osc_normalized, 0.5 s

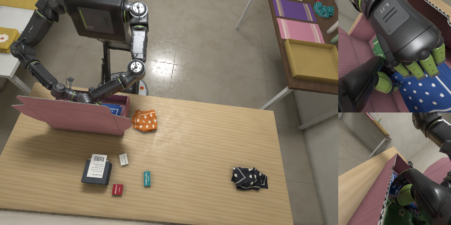R 446 5 26, 11 39 -91, -8 92 39, 23, tips 15 28 125, 21 65 125, 4 66 125, -13 66 122, -28 68 109. L 548 11 27, 11 41 -90, -7 91 41, 22, tips 15 -28 124, 21 -65 126, 4 -65 125, -13 -66 122, -28 -68 110. Base. Camera 939 385 1082, -43 5 -90, -8 99 10

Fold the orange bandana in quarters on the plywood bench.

[0.000, -0.112, 0.259, -0.048, -0.007, -0.014, 0.54, 0.000, 0.006, -0.001, 0.000, 0.000, 0.000, 0.000, 0.000, 0.000, 0.000, 0.000, 0.000, 0.000, 0.000, 0.000, -0.009, -0.110, 0.250, -0.042, 0.006, -0.013, 0.53, 0.000, 0.000, 0.000, 0.000, 0.000, 0.000, 0.000, 0.000, 0.000, 0.000, 0.000, 0.000, 0.000, 0.000, 0.000, 0.000, 0.000, 0.000]
